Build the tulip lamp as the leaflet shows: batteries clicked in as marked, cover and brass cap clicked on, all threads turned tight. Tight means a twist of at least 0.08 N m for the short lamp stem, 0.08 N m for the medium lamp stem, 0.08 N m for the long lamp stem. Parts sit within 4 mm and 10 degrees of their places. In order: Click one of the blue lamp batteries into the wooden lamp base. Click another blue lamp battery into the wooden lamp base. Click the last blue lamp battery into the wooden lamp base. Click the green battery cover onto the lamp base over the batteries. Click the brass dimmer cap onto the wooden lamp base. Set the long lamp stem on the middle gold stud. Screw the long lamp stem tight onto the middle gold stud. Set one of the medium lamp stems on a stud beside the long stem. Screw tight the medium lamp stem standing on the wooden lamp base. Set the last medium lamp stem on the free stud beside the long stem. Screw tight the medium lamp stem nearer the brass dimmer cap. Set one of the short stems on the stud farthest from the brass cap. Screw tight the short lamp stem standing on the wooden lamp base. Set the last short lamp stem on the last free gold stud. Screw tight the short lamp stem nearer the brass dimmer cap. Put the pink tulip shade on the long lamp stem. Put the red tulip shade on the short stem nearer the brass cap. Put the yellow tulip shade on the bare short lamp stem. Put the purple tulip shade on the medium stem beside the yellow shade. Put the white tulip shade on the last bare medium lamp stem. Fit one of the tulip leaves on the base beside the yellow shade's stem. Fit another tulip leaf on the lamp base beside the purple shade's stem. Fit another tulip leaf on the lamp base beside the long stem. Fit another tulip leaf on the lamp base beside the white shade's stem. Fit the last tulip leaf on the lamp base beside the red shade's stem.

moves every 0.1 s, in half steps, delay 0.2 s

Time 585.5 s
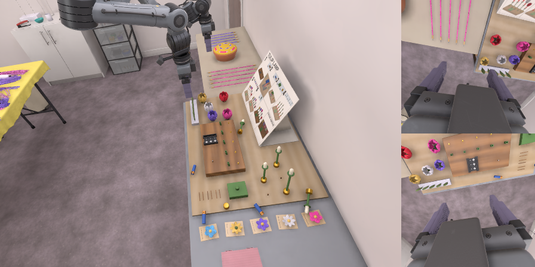C547 R464650455500600500508500400094e403552427 L485660562500600500509500400094e418630614

hold
B500498500
B501493500
B503485500
B504477500
B505470500
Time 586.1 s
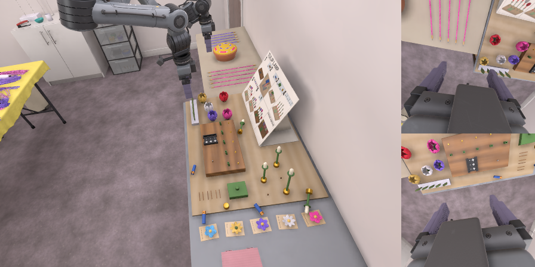C547 R464651452500600500509500400094e404552423 L486660559500600500509500400094e419630611

B507464500
B508458500
B508452500
B509447500
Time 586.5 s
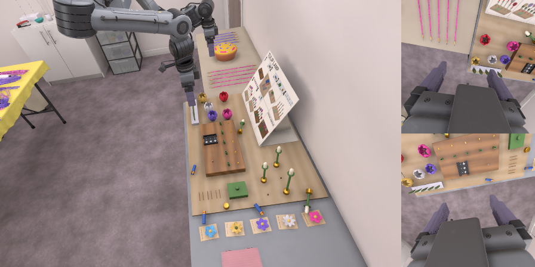C547 R469651437500600500509500400094e408552408 L490660544500600500509500400094e423630596

B510443501
B511439501
B512436500
B512434500
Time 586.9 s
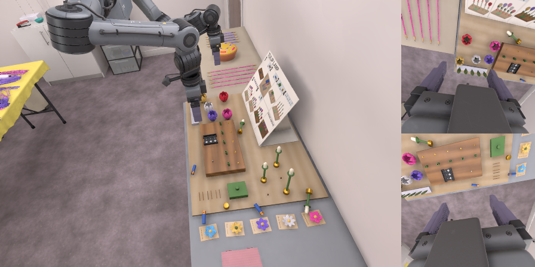C547 R476650412500600500509500400094e415552383 L497660519500600500509500400094e430630571

B512432500
B512431500
B512431500
B512433501
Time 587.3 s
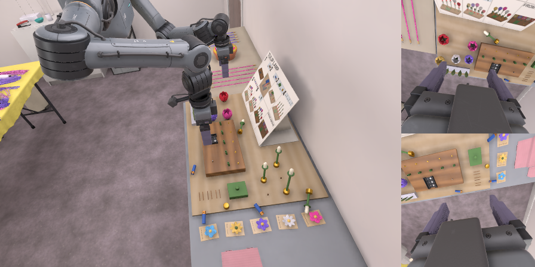C547 R482650386500600500509500400094e421552361 L504660493500600500509500400094e436630549

B512434501
B511437500
B511440500
B510444500
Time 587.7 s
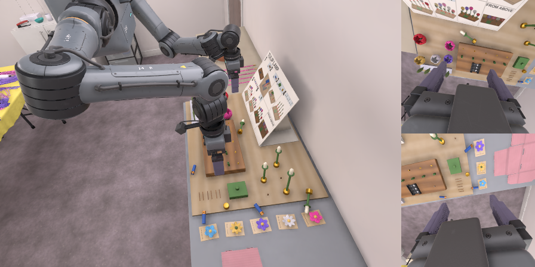C547 R491650357500600500509500400094e429552332 L512660464500600500509500400094e444630519

B509448500
B508453500
B507459500
B506466500
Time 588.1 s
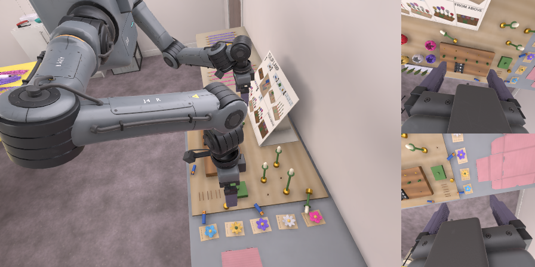C547 R498650330500600500509500400094e437552301 L519660437500600500509500400094e452630489

B505472500
B504479500
B503486500
hold
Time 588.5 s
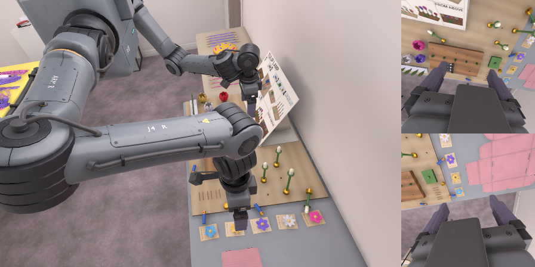C547 R501650318500600500509500400094e440552291 L522660425500600500509500400094e455630478

hold
hold
hold
hold
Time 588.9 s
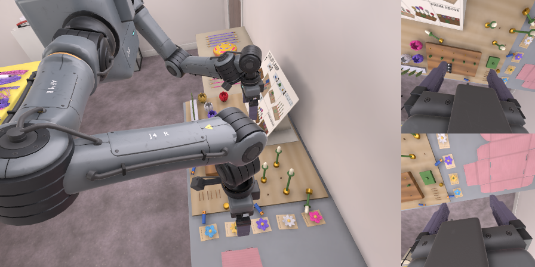C547 R502650316500600500509500400094e441552288 L523660424500600500509500400094e456630475

hold
R503492500496494492460e490484500 L498502509500498500500
R504484498493490487460e484462501 L497504518500496500500
R504480498492488484460e486452505 L494506521498496499500
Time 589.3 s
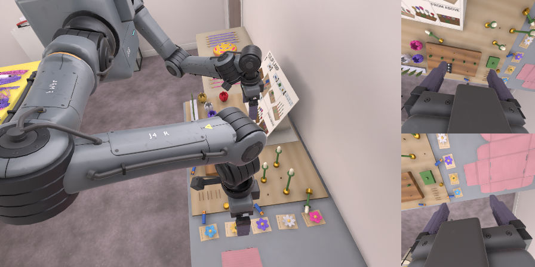C547 R502650316501600500509500400094e441552287 L523660423500600500509500400094e456630475

R504480498491488483500 L496506522500496497500
R510484503486472476460 L492514547500490497500
R517494513481450473467 L486522577498482496500
R524530531488438483500 L483526598498478496500
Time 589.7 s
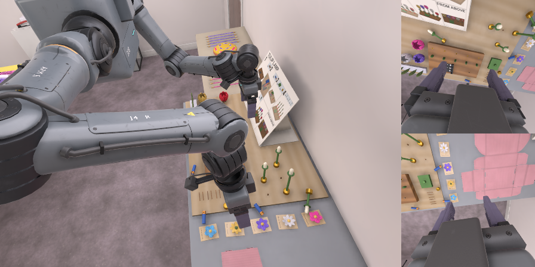C547 R504646316518598492524488404054e437539289 L522662431502600499514499401094e453633481

R527572544496434502500 L483526598498478496500
R530592546500434510500 L485526595499478494500
R524594544501436511500e500680500 L483526591499480494500
R524594544501436508500 L482526592499480494500
